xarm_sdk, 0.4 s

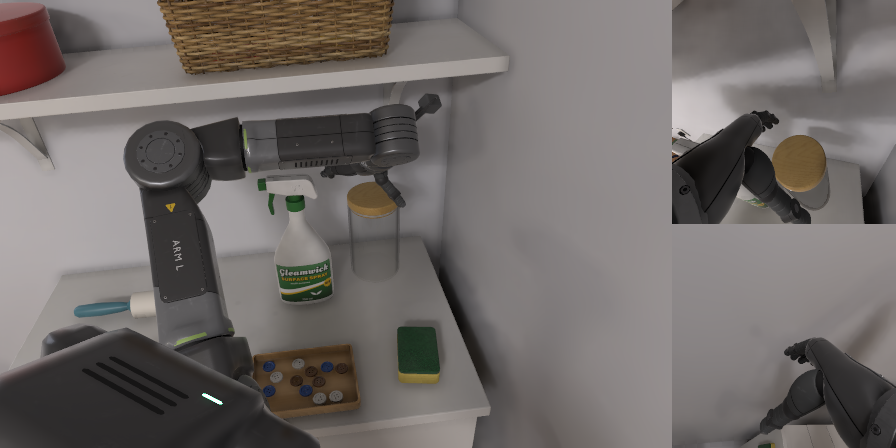R 319 -50 324, 36 92 -16, 86 -39 -32, 96, tips 15 -12 123, 21 106 124, 4 106 125, -13 107 122, -28 104 102. L 273 655 208, 20 30 -93, 60 -79 -13, 96, tips 15 27 114, 21 -120 115, 4 -121 116, -13 -122 112, -28 -118 91. Camera 164 -116 661, 4 82 -57, 99 -10 -6
right.set_servo_cartesian([318.8, -50.1, 323.7, -116.7, -69.3, 3.8])
right.set_gripper_position(850)
right.move_thumb(14.9, -12.0, 123.1)
right.move_index(21.1, 105.6, 124.2)
right.move_middle(3.9, 106.3, 125.3)
right.move_ring(-12.6, 106.7, 121.6)
right.move_little(-28.2, 104.3, 102.2)
left.set_servo_cartesian([272.5, 654.9, 208.4, -172.1, -19.6, 34.5])
left.set_gripper_position(850)
left.move_thumb(14.9, 27.2, 114.2)
left.move_index(20.9, -120.3, 115.0)
left.move_middle(3.9, -121.2, 115.8)
left.move_ring(-12.6, -122.2, 112.1)
left.move_little(-28.4, -117.8, 91.5)

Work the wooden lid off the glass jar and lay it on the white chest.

right.set_servo_cartesian([318.6, -50.1, 323.7, -116.5, -69.3, 3.6])
left.set_servo_cartesian([282.0, 672.8, 179.6, -173.7, -17.8, 34.9])
left.move_thumb(14.8, 14.8, 121.5)
left.move_index(20.9, -107.7, 123.4)
left.move_middle(3.9, -108.6, 124.2)
left.move_ring(-12.6, -108.4, 120.8)
left.move_little(-28.3, -107.5, 100.9)
